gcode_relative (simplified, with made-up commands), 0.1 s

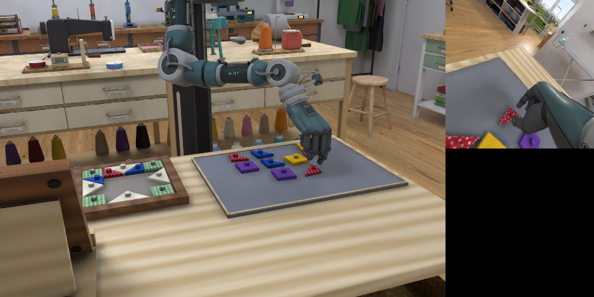R 563 -237 50, 1 1 -100, 96 -27 1, 8, tips 15 31 124, 15 64 125, 6 43 74, -10 41 66, -22 39 60. Base. Camera 1032 -1111 458, -62 70 -36, 76 66 -2

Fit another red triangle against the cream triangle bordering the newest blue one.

G91 G1 X0.3 Y0.0 Z-1.1 A0.0 B0.0 C0.0 S8.0
